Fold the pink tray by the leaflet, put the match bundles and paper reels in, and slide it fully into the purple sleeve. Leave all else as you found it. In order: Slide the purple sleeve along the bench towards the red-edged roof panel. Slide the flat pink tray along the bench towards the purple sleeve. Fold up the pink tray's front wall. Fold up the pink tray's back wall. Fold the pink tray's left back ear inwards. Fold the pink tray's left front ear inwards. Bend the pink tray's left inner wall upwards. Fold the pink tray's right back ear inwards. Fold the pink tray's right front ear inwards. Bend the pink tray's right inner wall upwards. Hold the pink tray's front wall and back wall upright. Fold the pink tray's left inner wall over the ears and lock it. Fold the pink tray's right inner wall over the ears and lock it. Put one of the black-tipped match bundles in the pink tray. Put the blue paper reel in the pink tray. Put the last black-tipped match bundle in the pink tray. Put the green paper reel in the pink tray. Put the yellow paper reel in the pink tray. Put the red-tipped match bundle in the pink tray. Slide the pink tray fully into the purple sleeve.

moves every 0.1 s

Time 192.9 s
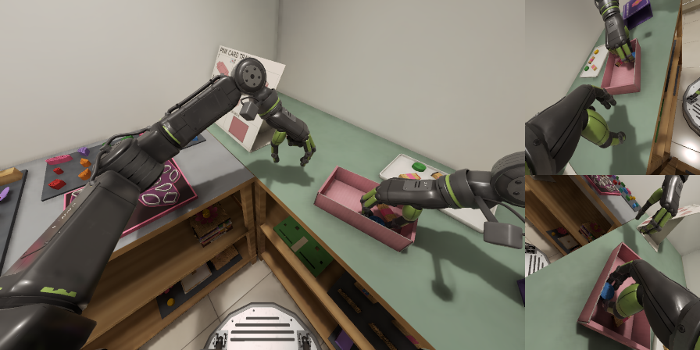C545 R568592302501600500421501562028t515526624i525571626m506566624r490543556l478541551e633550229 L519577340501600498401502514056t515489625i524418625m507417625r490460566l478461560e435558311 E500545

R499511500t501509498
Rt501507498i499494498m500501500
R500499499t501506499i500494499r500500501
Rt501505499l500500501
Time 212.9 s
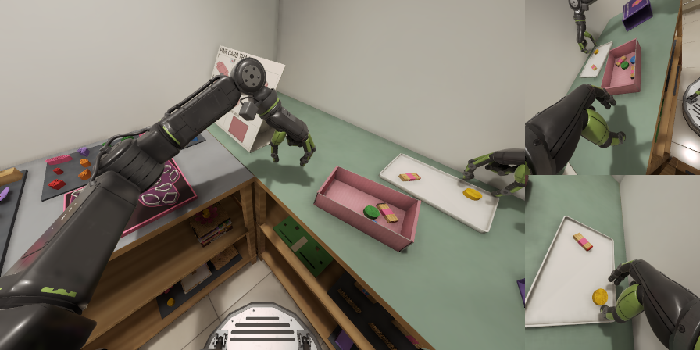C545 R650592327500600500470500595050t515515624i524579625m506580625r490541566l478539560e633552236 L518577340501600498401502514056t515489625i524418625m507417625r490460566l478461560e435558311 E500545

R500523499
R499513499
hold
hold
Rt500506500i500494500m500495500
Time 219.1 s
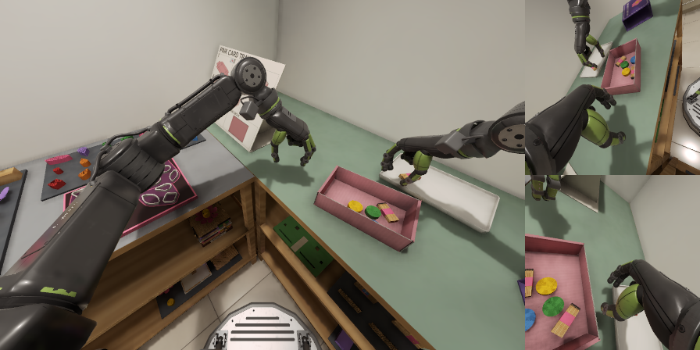C545 R589582331500600499478500598040t515519624i524574626m506574625r490540566l478539559e632555244 L518577340501600498401502514056t515489625i524418625m507417625r490460566l478461560e435558311 E500545

R543502523501508500500i500499500
R543502523501508499500l501500500e500500504
R541501523500507499500t500501500e500500508
R537500520500507499500
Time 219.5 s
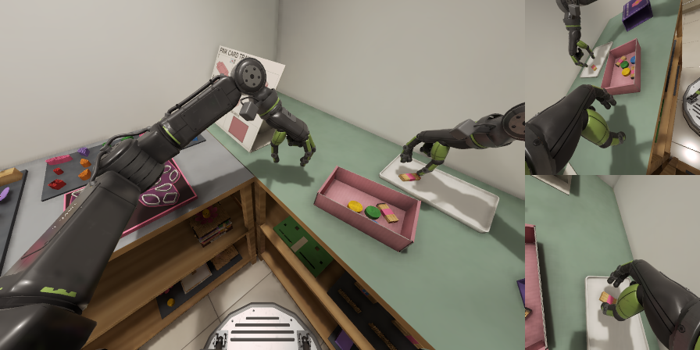C545 R608583341500600499489500599039t515520624i524574626m506574625r490540566l479539559e632555246 L518577340501600498401502514056t515489625i524418625m507417625r490460566l478461560e435558311 E500545

R529500515500505499500m500499500
R515500507501503500500
R503499502501501500500
hold
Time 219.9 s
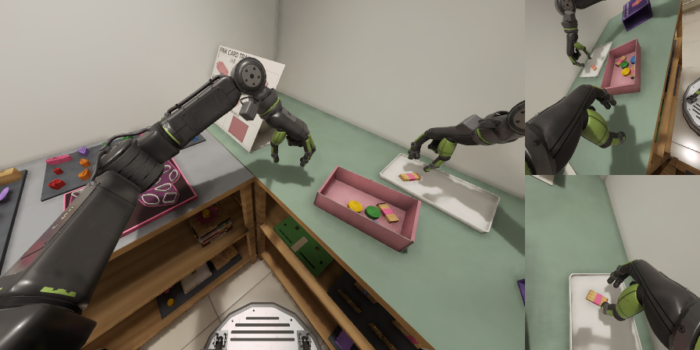C545 R614584344500600500493500600038t515520624i524574626m506573625r490540566l479539559e631556248 L518577339501600498401502514056t515489625i524418625m507417625r490460566l478461560e435558311 E500545

hold
hold
R501513500500498500500
R503528500500497500500
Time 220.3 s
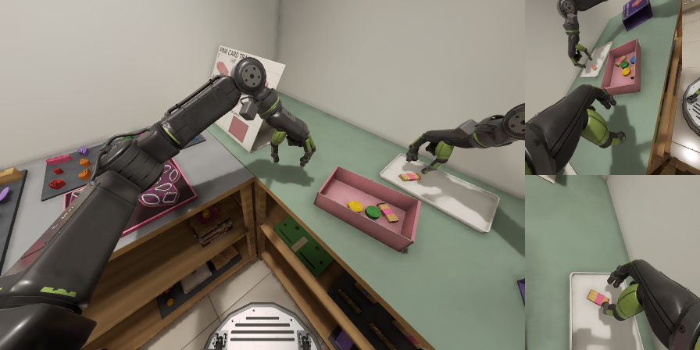C545 R615588344500600500491500600038t515520624i524574626m506573625r490540566l479539559e631556248 L518577340501600498401502514056t515489625i524418625m507417625r490460566l478461560e435558311 E500545

R503530500500498500500
R501523499
R500512499
R499503499
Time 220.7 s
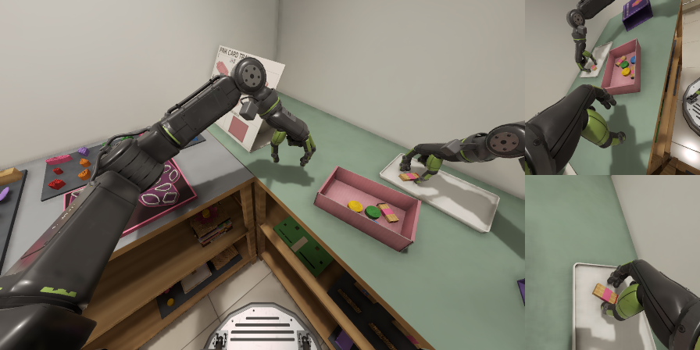C545 R616597345500600500490500599038t515520624i524574626m506573625r490540566l479539559e631557246 L518577339501600498401502514056t515489625i524418625m507417625r490460566l478461560e435558311 E500545

hold
Rt500506500i500493500m500495501
Rt500512500i500487500m500489501
Rt500509500i500491500m500491500
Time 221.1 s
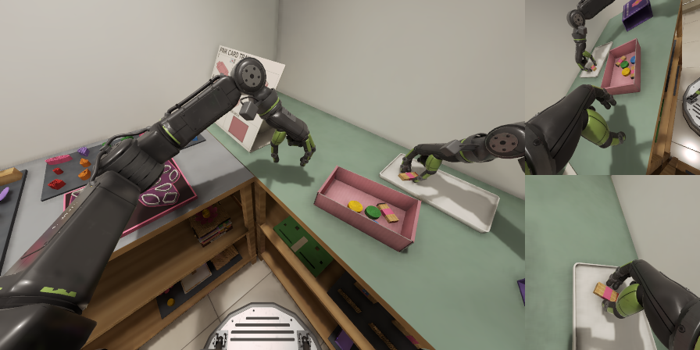C545 R616597345500600500490500599023t515528625i524565626m506566626r490540566l479539559e632557246 L518577339501600498401502514056t515489625i524418625m507417625r490460566l478461560e435558311 E500545

R499498499t500505499i499497499m500497499r500500499
Rt500509497i499496498m500497498r500500497l500500498
Rt501512497i499494498m500496498
Rm500495498r500500497l501500497
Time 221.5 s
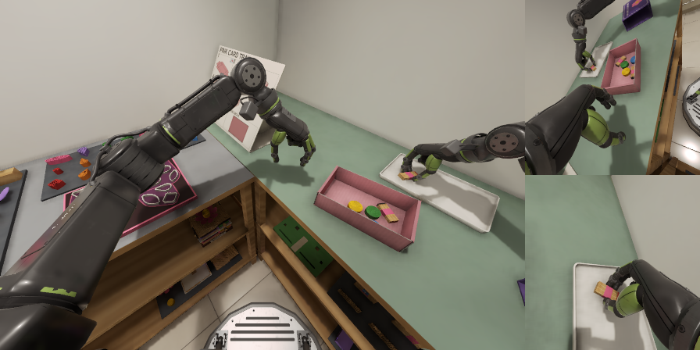C545 R616597344500600500490500599020t515530624i524564625m506565625r490540564l479539558e632557246 L518577339501600498401502514056t515489625i524418625m507417625r490460566l478461560e435558311 E500545

Rr500500497
Rl501501498
Rr500500497l500500498
Rl500500498
R498496499r500501497l500500498
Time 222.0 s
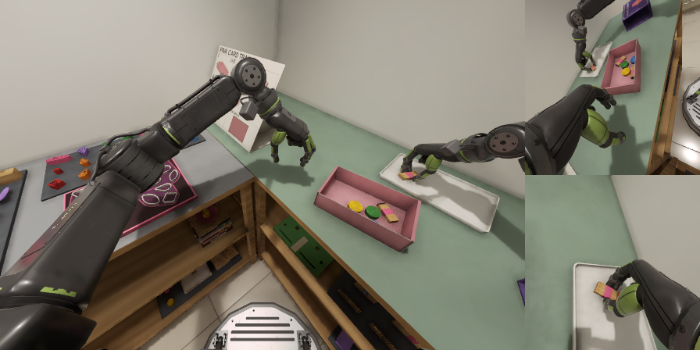C545 R616597344500600500490500599020t515530624i524564625m506565625r490540560l479540554e632557246 L518577339501600498401502514056t515489625i524418625m507417625r490460566l478461560e435558311 E500545

R494484498
R488470496t501510497r500501498l500501498
R476463492500499499500
R464465488r500501498l500501498
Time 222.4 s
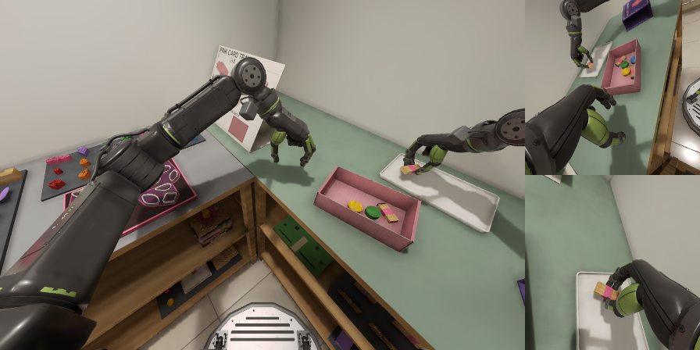C545 R610586343500600500489500599020t515530624i524564625m506565625r490541558l478541552e631556247 L518577339501600498401501514056t515489625i524418625m507417625r490460566l478461560e435558311 E500545

R454477485
R448490484
R447497484500499501500r499501499l500501500
R447499483
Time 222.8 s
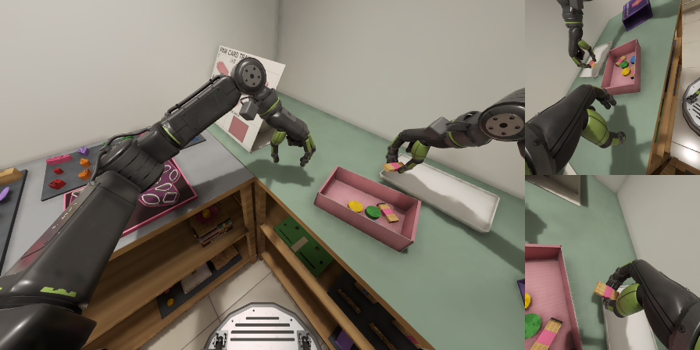C545 R589580336500600500489500599020t515530624i524564625m506565625r490542556l478541551e631557251 L518577340501600498401502514056t515489625i524418625m507417625r490460566l478461560e435558311 E500545

R447499483e496501517
R446499483
R447502484
R451508485
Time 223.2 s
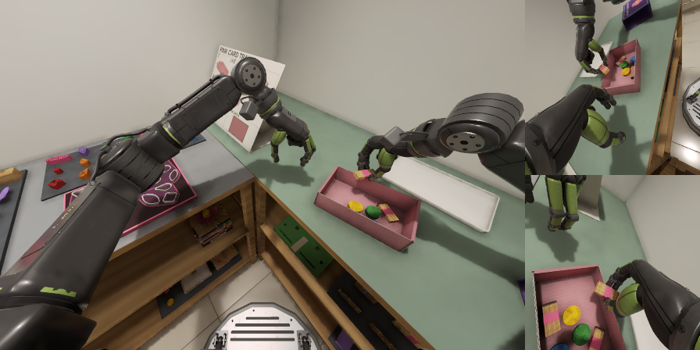C545 R569580330500600500488500599020t515530624i524564625m506565625r489542556l478542551e627558262 L518577340501600498401502514056t515489625i524418625m507417625r490460566l478461560e435558311 E500545

R468522490
R485536495
R496535497500499501500
R499524498
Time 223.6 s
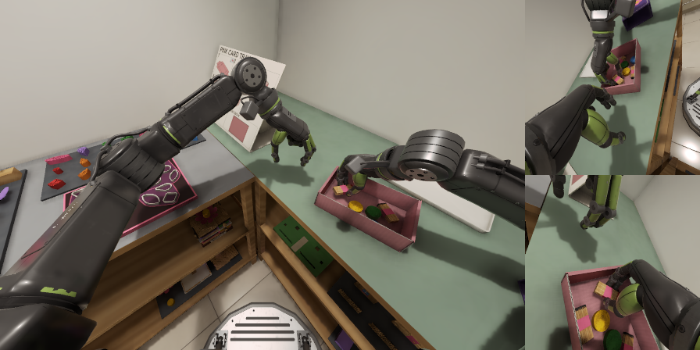C545 R557592327500600500488500599020t515530624i524564625m506565625r489542556l478542551e626563264 L519577339501600498401502514056t515489625i524418625m507417625r490460566l478461560e436558311 E500545

R499511499500500500500
hold
hold
hold
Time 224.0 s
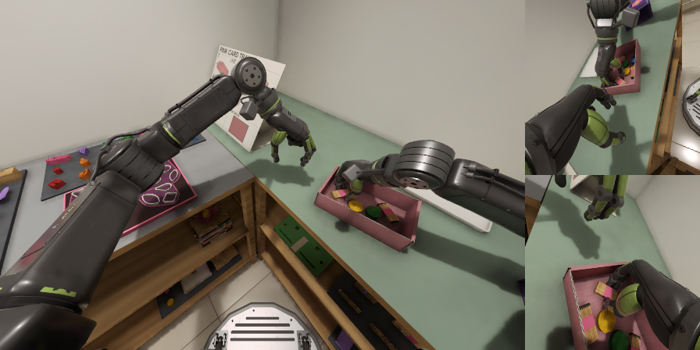C545 R557597327500600500488500599020t515530624i524564625m506565625r489542556l478542551e626564264 L519577339501600498401502514056t515489625i524418625m507417625r490460566l478461560e436558311 E500545

R500499499t501508498i500495499m500496499 L489499504500501500500
R500497499t500503500i500498500m500499500 L477499510500502500500t501495500i500503500m500502500r500500499l501500499
R499486499t500499500i500501500m500501500 L464499516501503500500t500497500m500503500r500501500l501500500
R498473500t500497500i499503500m500503500 L457498519501503500500t500496500i500502500m500502500r500500499
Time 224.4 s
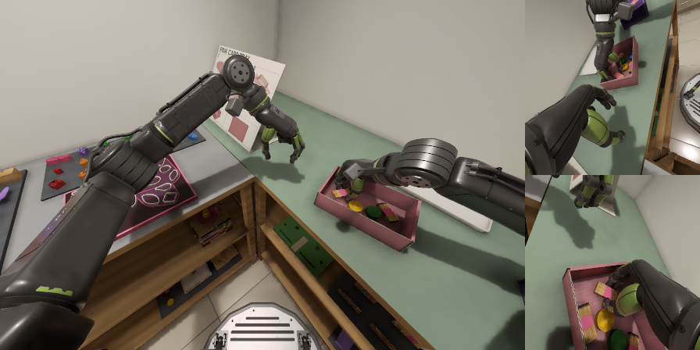C545 R557595327500600500488500599022t515528624i524565626m506566625r489542556l478542551e625563264 L510577344501600499401501517052t515486625i524420625m507419625r490460566l479461559e431558311 E500545

R500464499t500497500i500504500m500504500 L453498521500503500500t500497500i500503500m500504500r500500501
R502461498500499500500t500501500i500500499m500500499 L453499522500504501500t500496500i500502500m500501500r500500499e484493496
R506465498500493500500t500496500i500504500m500503500r500500503l501498502 L453498522501504501500i500505500m500504500r500500501
R510472497500487499500t500495500i500505500m500504500r500499504l500499503e506487489 L453498522501504501500t500497499i500502500m500502500r500500499
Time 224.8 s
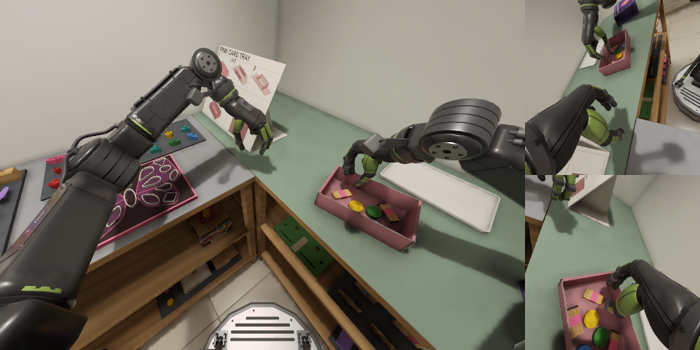C545 R558581326500600500486500599025t515527624i524567625m506568625r489542556l478542551e625558266 L492577353501600499402501521046t515483625i524422625m507422625r490460566l479461560e424556309 E500545

R516481497500485499500t500494500r500498507l501498505e509489481 L454498521501504501500t500493499i500504500m500504500r500500498l500500498
R521489496500484500500t500495500i500504500m500504500e510495475 L455498520501504500500t500496500i500505500m500505500r501500500l499500500
R524495495500484500500i500503500r500500504 L460499518500503500500i500504500r500500501l500500501
R525498495500484500500t500496500i500504500m500503500r500500502l500500502 L469498514500502501500t500498500m500502500r500500501l500500501
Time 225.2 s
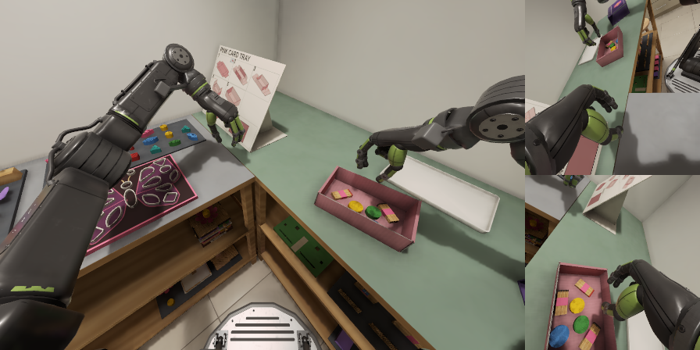C545 R568574325500600500461500592038t515520624i524574625m506574625r490541563l478539556e630556256 L471576363501600500404501527035t515478624i524428626m507427625r491460566l478461559e423552309 E500545

R526499494500484500500r500500502 L483499507t500501500
R527499494500484499500t500497500i500503500m500503500l500500502 L495499501501501501500t500501500m500501500
R527499495500484499500r500500502 Lt500501500
R526499495500484500500t500497500i500503500m500503500
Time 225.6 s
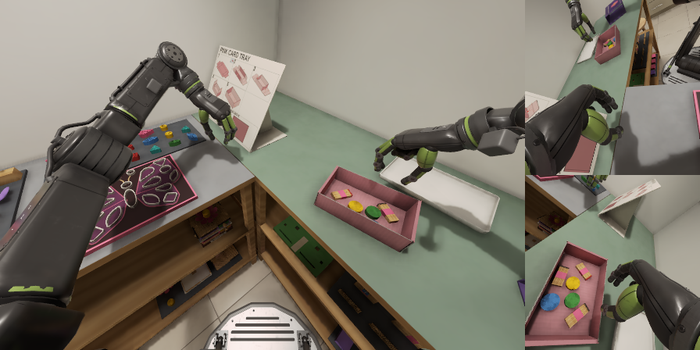C545 R580574323500600500440500580045t515517624i524577625m507577625r490541565l478539559e632554246 L466576366500600500404500529034t515478624i524428625m506429625r490460566l478461560e424550309 E500545

R525499495500485500500l501500501
R522498495501486499500m500502500
R513498497501491499500
R504499498500497500500
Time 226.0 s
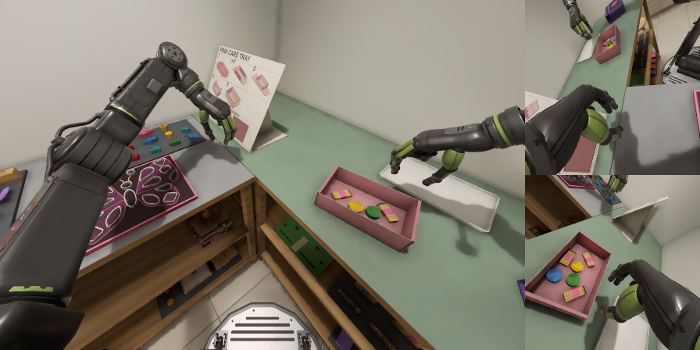C545 R588574321500600501426499567049t515515624i524579625m507579625r490541566l479539559e633553242 L466576366500600500404500529034t515478624i524428625m506429625r490460566l478461560e424550309 E500545

hold
hold
hold
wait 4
B498498496
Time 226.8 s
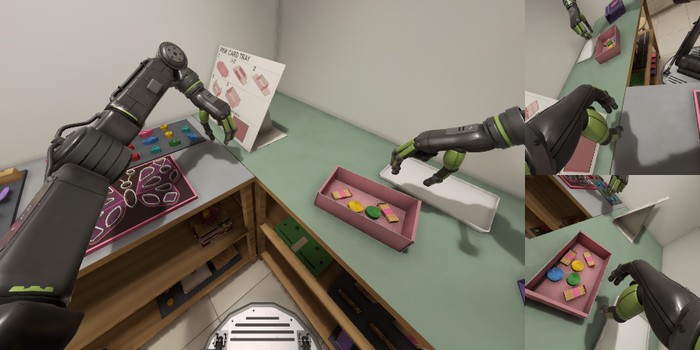C545 R589574321499600500425499567050t515515624i524579625m507579625r490541566l479539559e633553242 L466576366500600500404500528034t515478624i524428625m506429625r490460566l478461560e424550309 E500545

R499499499 B491492484
B481483468
B472476453
B465470442
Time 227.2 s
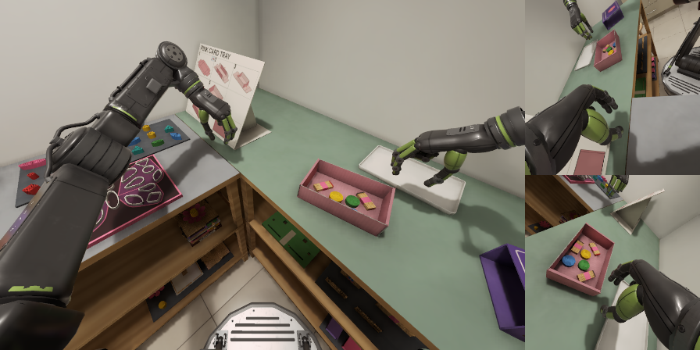C545 R589574320500600500425500567050t515515624i524579625m507579625r490541566l479539559e634553240 L467576365500600500404500528034t515478624i524428625m506429625r490460566l478461560e424550308 E500545

R501499497500500500500 B461467435
R499499499 B460467433
B462469436
B466472444
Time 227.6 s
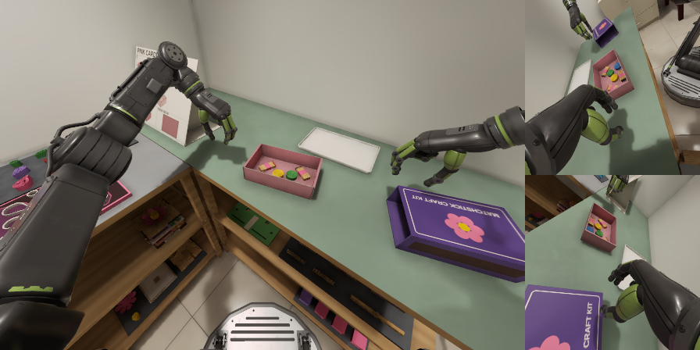C545 R588574321500600500425500567050t515515624i524579625m507579625r490541566l479539559e632553242 L466576365499600500404499529034t515478624i524428625m506429625r490460566l478461560e423550309 E500545

B473477455
B482484469
B492493486
hold
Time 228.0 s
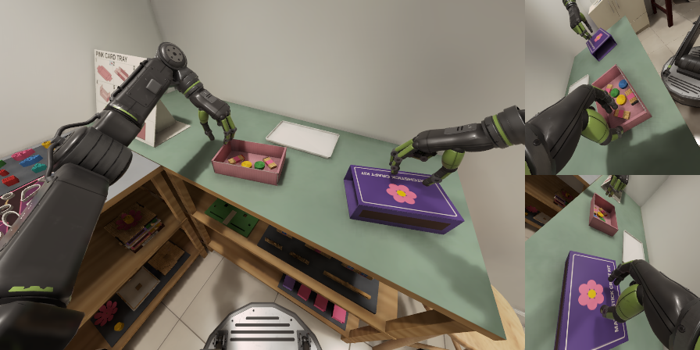C545 R588574322499600500425499567050t515515624i524579625m507579625r490541566l479539559e631554243 L465576366499600501404499529034t515478624i524428625m506429625r490460566l478461560e422550310 E500545

hold
hold
hold
hold
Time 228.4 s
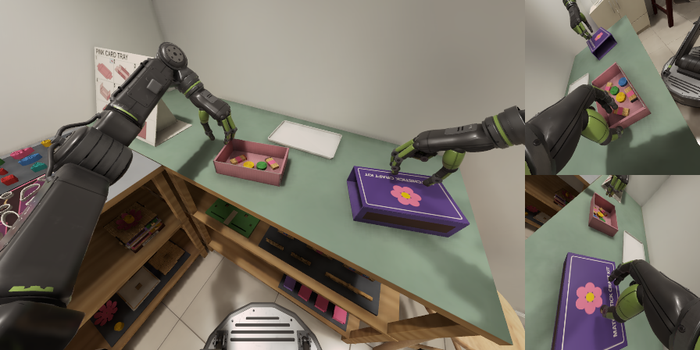C545 R589574321500600500425500566050t515515624i524579625m507579625r490541566l479539559e633553241 L466576365500600500404500528034t515478624i524428625m506429625r490460566l478461560e424550309 E500545

hold
hold
hold
hold
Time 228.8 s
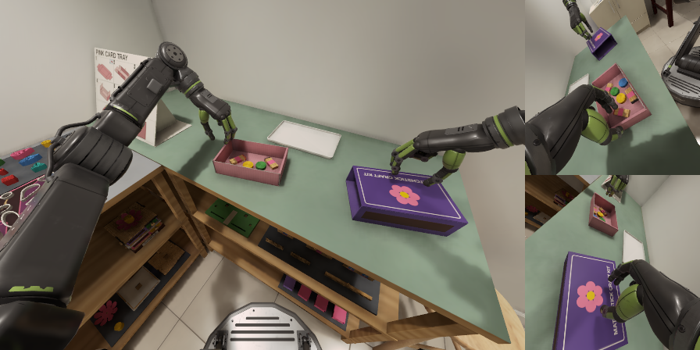C545 R589574321500600500425500567050t515515624i524579625m507579625r490541566l479539559e633553242 L466576366500600500404500528034t515478624i524428625m506429625r490460566l478461560e424550309 E500545

R499506498 L500509500
R498513497 L500520501t500495500i500503500m500502500r500500499
R498513497 L499527501500501500500t500497500r499500500
R499509498500501500500 L499528501t500496500r500500499
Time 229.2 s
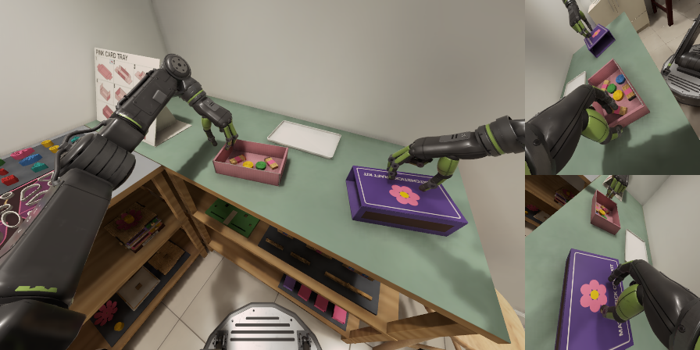C545 R588578321500600500425500567050t515515624i524579625m507579625r490541566l479539559e633553240 L466582366500600500404500529031t515476624i524430626m506430625r490460566l478461559e423555309 E500545

R499506499 L499525500500500499500t500499500i500502500m500502500r500500501
R499505499 L499520499t500496499i500502499r501500500
R499504499 L499511499t500496500i500505500m500504500r500500501
R499503499 Lm500504500
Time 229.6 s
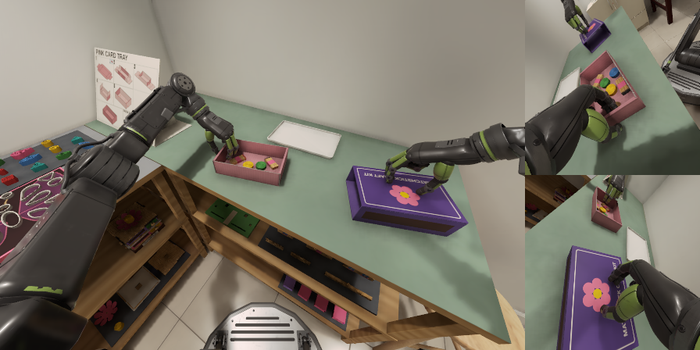C545 R588582320500600500426500567050t515515624i524579625m507579625r490541566l479539559e633553238 L467593366500600500404500529023t515471624i524434625m506433625r490460566l478461559e423560308 E500545

Li500504500m500504500
L499499499t500497500i500505500m500504500
Lt500496500i500505500m500504500
Rt501499500 Li500505500m500505500
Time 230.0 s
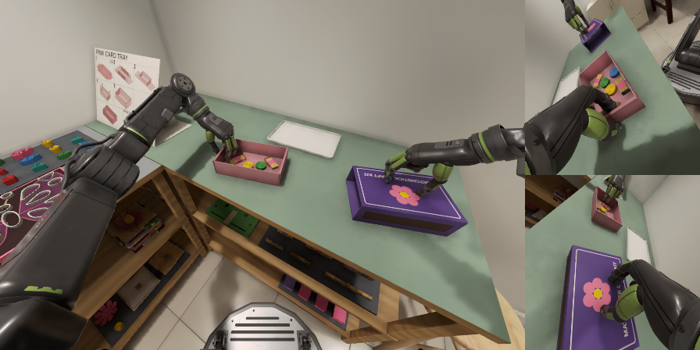C545 R588582320500600500426500567050t515515624i524579625m507579625r490541566l479539559e633553238 L467593366500600500404500529014t516468624i524440625m506438625r490460566l478461559e423560309 E500545

Lt499496500i500505500m500505500
Lt499496500i500505500m500505500
Lt500496500i500505500m500505500
R499500499 Lt500496500i500506500m500505500
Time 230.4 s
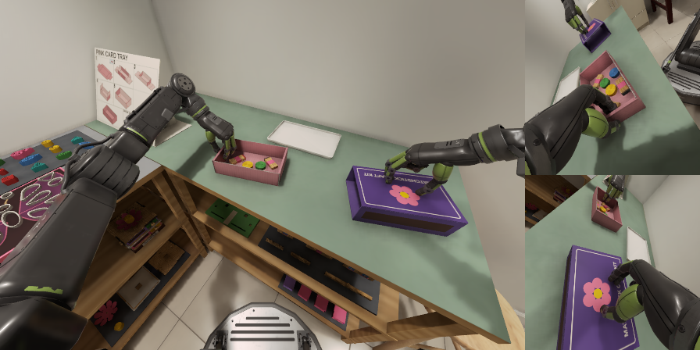C545 R588582320500600500426500567050t515514624i524579625m507579625r490541566l479539559e633553238 L467593366500600500404500529006t515464624i524444626m506443625r490460566l478461559e423560309 E500545

Lt500501500i500501500m500505500
Lt500496499i499503499m500501499
Lt501490497i499504498m499502498r500500498l501500498
Lt502485495i498506497m499504497r500500497
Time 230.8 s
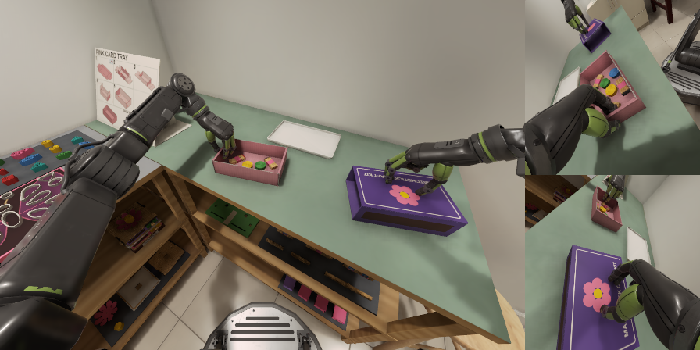C545 R588582320500600500426500567050t515514624i524579625m507579625r490541566l479539559e633553238 L467593366500600500404500529003t515464625i524446626m506446625r490460565l479461559e423560309 E500545

Ll501500497
L503499497t501486495i498508497m500506497r500500497
L512499492500501500500r500500497l501500497
L520499486500503500500t501487496r500500497
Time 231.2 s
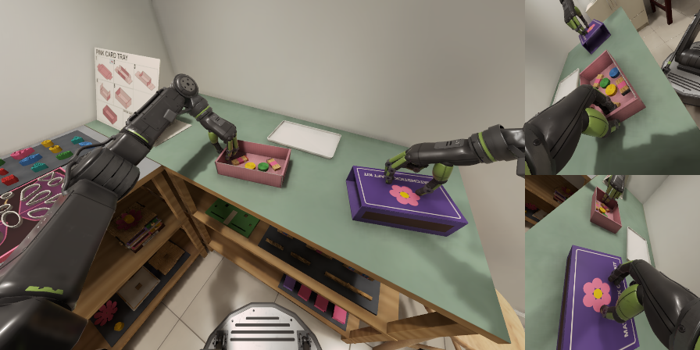C545 R588582320500600500426500567050t515514624i524579625m507579625r490541566l479539559e633553238 L470593364500600500405500530002t515463624i524446626m506446625r490460562l479461555e422561308 E500545

R499501499t501499501 L526499483500503500500r500500497l500500498
L529499481500503500500r500500497l500500498e501505500
L530499480500503500500
L530499481500503500500r500499498l500499498
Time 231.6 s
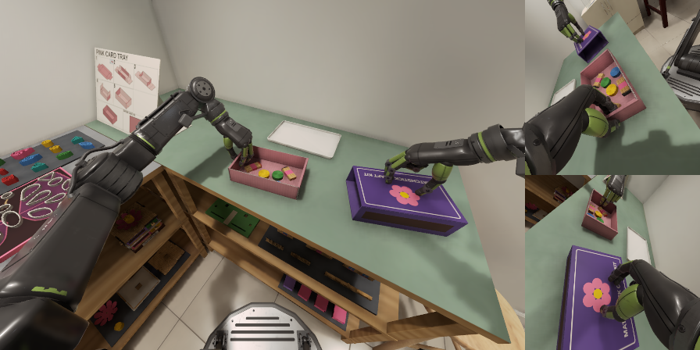C545 R588582321500600500426500567050t515514625i524579625m507579625r490541566l479539559e633553238 L483593356500600500406500535002t515463624i524446626m506446625r491460559l479461553e423564308 E500545

L530499481500504499500
L529498481500504499500
Rt501499500 L529498481500503500500r499499499l500499499
L528499482500503500500
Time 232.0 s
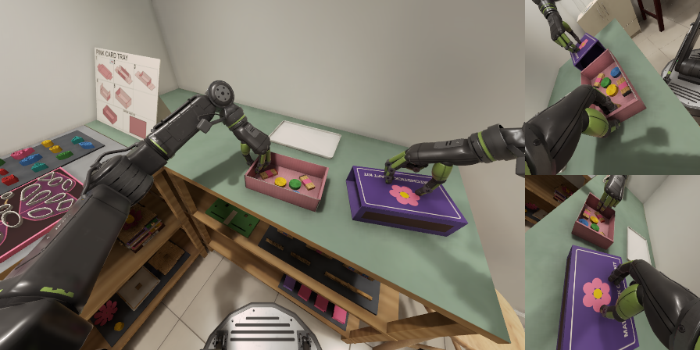C545 R588582321500600500426500567050t515514625i524579625m507579625r490541566l479539559e633553239 L496593348500600500408500540002t515463624i524446626m506446625r490459557l478459552e427566309 E500545

Rt501499499 L523499484
L515499489500502499500r500499499l500499499
R499501499 L507499495
L501499498500500500500
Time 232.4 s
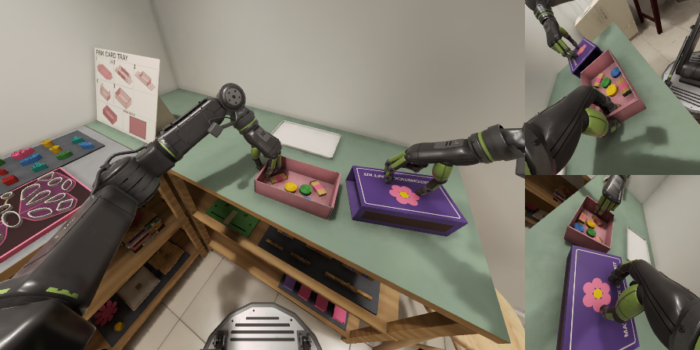C545 R588582321500600500426500567050t515514624i524579625m507579625r490541566l479539559e633553238 L502593344500600500409500542002t515463624i524446626m507446625r490458556l478458551e430567309 E500545

Lr500498499
hold
L502494498e500494501
Rt501500501 L510482492500499500500
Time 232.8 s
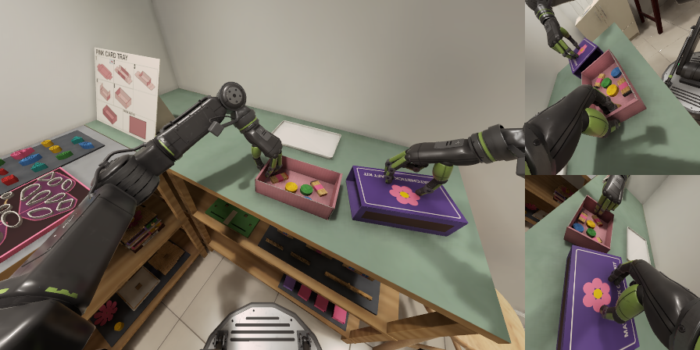C545 R588582321500600500426500567050t515514624i524579625m507579625r490541566l479539559e633553238 L503592344500600500409500542002t515463624i524446626m507446625r490457555l478458550e430566310 E500545

L517473488
L519472490
L516477494
L510486497500499499500
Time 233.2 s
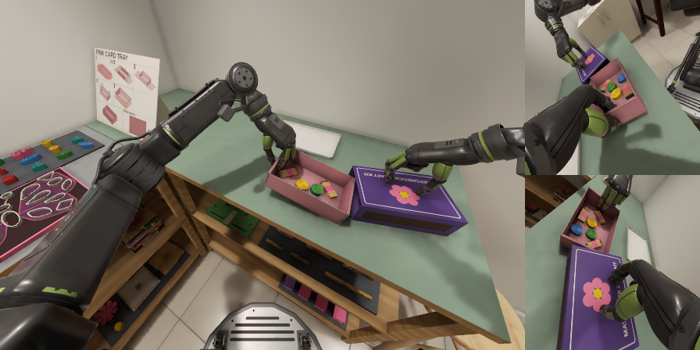C545 R588582321500600500426500567050t515515625i524580625m507579625r490541566l479539559e633553239 L511581340500600500409500541002t514462624i524446626m507445625r490457555l478458550e435560311 E500545

L504493498500497499500
Rt500499500 L501496499500492499500
L499498499500488500500
L499499499500486500500
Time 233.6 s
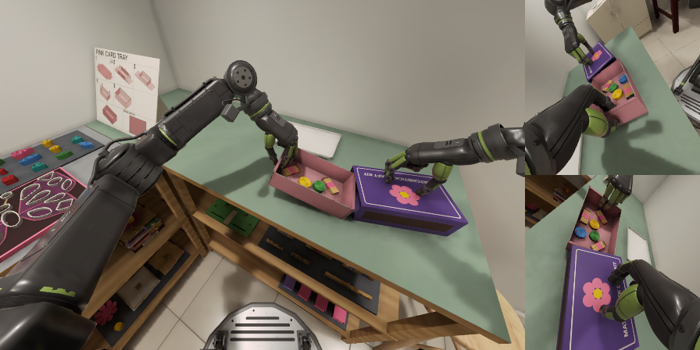C545 R588582321500600500426500567050t515514625i524579625m507579625r490541566l479539559e633553239 L511580340500600500404500528002t514462624i524446626m507444626r490457555l478458550e433560311 E500545

L499499499500486500500
L499499500500486500500
L499499499500487499500
L500499497500492499500t504488496m499509496
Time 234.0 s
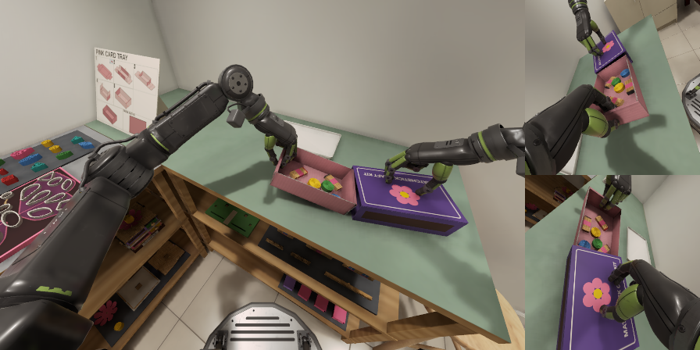C545 R588582321500600500426500567050t515514625i524579625m507579625r490541566l479539559e633553239 L511580340500600500400500509002t513462624i524447626m507443626r490457555l478458550e429561310 E500545

L501499495500496500500
L501499493500498500500e495497499
L501499491500498499500
L499498491500499496500
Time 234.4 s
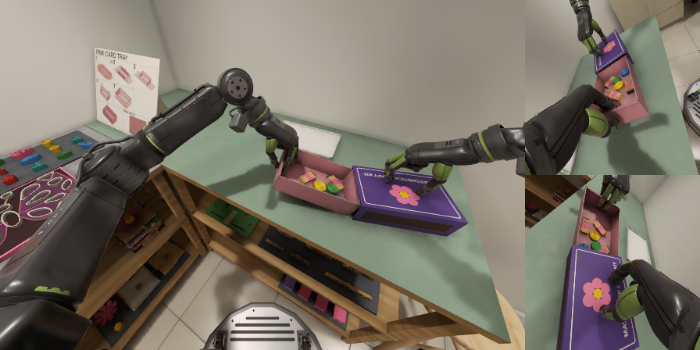C545 R588582321500600500426500567050t515514625i524579625m507579625r490541566l479539559e633553239 L512580337501600500400501505002t514462624i524447626m507444626r490457555l478458550e427561310 E500545

L498499493500500493500
L497499496499502490500
Ri500499500 L496500499499504489500
L496499500499504488500
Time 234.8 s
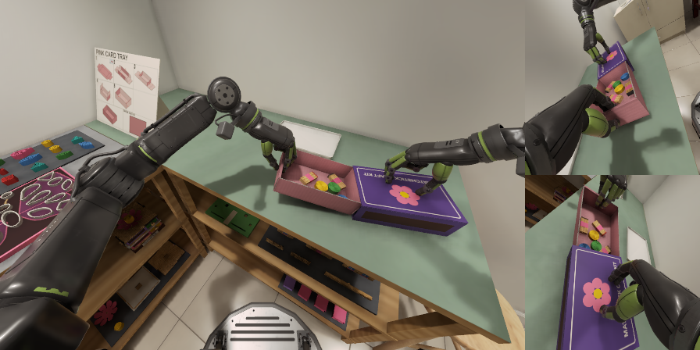C545 R588582321500600500426500567050t515514625i524579625m507579625r490541566l479539559e633553239 L512580336516599499402516509002t514462624i524446626m507444626r490457555l478458550e422566308 E500545

Rt499500500 L497499500499502490500
L501500499499501493500
L505501497
L507502497500501498500
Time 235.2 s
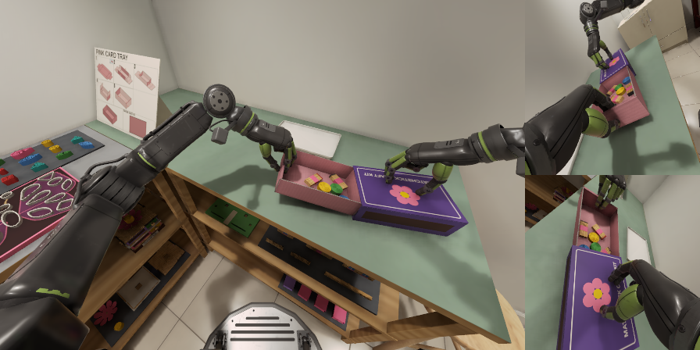C545 R588582321500600500426500567050t515514624i524579625m507579625r490541566l479539559e633553238 L513581335523597497403524510003t514463624i524446626m507444626r490457555l478458550e421571306 E500545

L508504497500502500500
L508507497501504503500
L507506497501504504500
L503503498
